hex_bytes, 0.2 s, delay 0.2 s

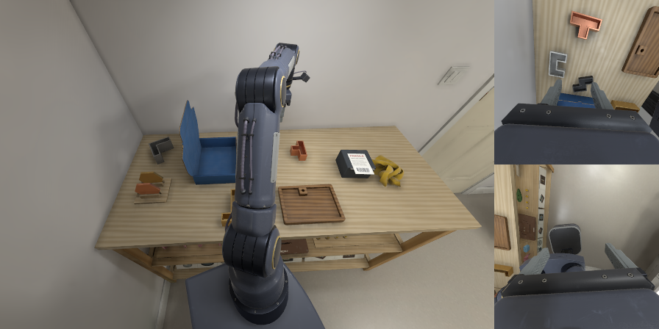R 470 306 -110, 0 100 0, 36 0 -93, 110. L 125 474 665, 0 100 0, 15 0 -99, 57. Base. Head 69 50. Camera 1569, 0 77 64, 100 0 0

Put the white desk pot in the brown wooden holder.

8007FC7FF8008008000007B56829BC7FB7FB8807C3800800800800800
